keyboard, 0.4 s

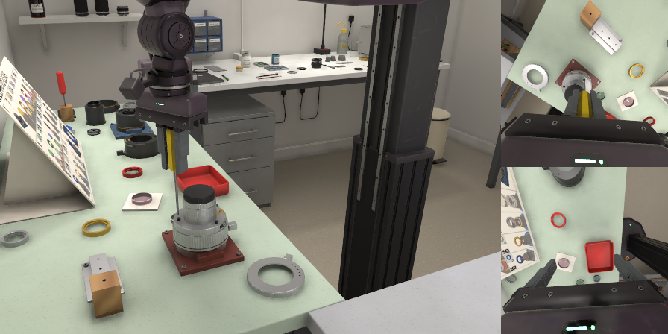R -186 296 984, 0 100 0, 91 0 41, 110. L -124 292 681, 0 100 0, -85 0 53, 20. Base. Camera 471, 0 40 92, 100 -1 0

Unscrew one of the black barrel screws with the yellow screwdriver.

L> f1 w1 e51 x20
